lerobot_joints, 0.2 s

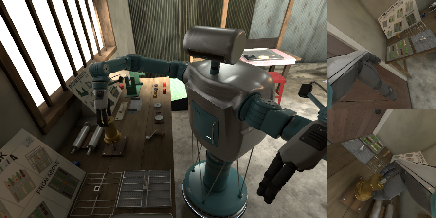R joints 116 44 -86 89 108 -67 -17, 582 -160 175, 0 -2 -100, 48 88 -1, 52, tips 15 14 125, 21 81 125, 4 80 125. L joints -62 82 135 120 105 -108 25, 327 440 306, 0 0 -100, -100 0 0, 96, tips 15 12 123, 21 -106 124, 4 -106 125. Torso joints 185. Base. Camera 631 523 642, -36 -74 -56, -88 47 -6
{"right_j1.pos": 115.5, "right_j2.pos": 44.4, "right_j3.pos": -86.1, "right_j4.pos": 89.3, "right_j5.pos": 107.8, "right_j6.pos": -67.0, "right_j7.pos": -16.6, "right_grip.pos": 54, "right_thumb_x.pos": 14.9, "right_thumb_y.pos": 13.6, "right_thumb_z.pos": 124.5, "right_index_x.pos": 21.3, "right_index_y.pos": 81.1, "right_index_z.pos": 125.5, "right_middle_x.pos": 4.0, "right_middle_y.pos": 80.3, "right_middle_z.pos": 125.2, "left_j1.pos": -61.7, "left_j2.pos": 82.0, "left_j3.pos": 135.4, "left_j4.pos": 119.6, "left_j5.pos": 104.6, "left_j6.pos": -108.1, "left_j7.pos": 25.2, "left_grip.pos": 100, "left_thumb_x.pos": 15.1, "left_thumb_y.pos": 12.0, "left_thumb_z.pos": 123.1, "left_index_x.pos": 21.2, "left_index_y.pos": -105.6, "left_index_z.pos": 124.2, "left_middle_x.pos": 4.1, "left_middle_y.pos": -106.2, "left_middle_z.pos": 125.3, "t1.pos": 185.3, "forward.pos": 0.0, "left.pos": 0.0, "turn_left.pos": 0.0}

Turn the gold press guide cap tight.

{"right_j1.pos": 121.9, "right_j2.pos": 46.4, "right_j3.pos": -93.7, "right_j4.pos": 100.6, "right_j5.pos": 91.3, "right_j6.pos": -62.2, "right_j7.pos": 21.1, "right_grip.pos": 39, "right_thumb_x.pos": 16.7, "right_thumb_y.pos": 33.1, "right_thumb_z.pos": 121.6, "right_index_x.pos": 20.4, "right_index_y.pos": 66.2, "right_index_z.pos": 123.6, "right_middle_x.pos": 4.1, "right_middle_y.pos": 73.4, "right_middle_z.pos": 124.1, "left_j1.pos": -61.8, "left_j2.pos": 81.8, "left_j3.pos": 135.2, "left_j4.pos": 119.7, "left_j5.pos": 104.5, "left_j6.pos": -107.8, "left_j7.pos": 25.1, "left_grip.pos": 100, "left_thumb_x.pos": 15.1, "left_thumb_y.pos": 12.0, "left_thumb_z.pos": 123.1, "left_index_x.pos": 21.2, "left_index_y.pos": -105.6, "left_index_z.pos": 124.2, "left_middle_x.pos": 4.1, "left_middle_y.pos": -106.2, "left_middle_z.pos": 125.3, "t1.pos": 186.3, "forward.pos": -0.1, "left.pos": -0.1, "turn_left.pos": 0.0}
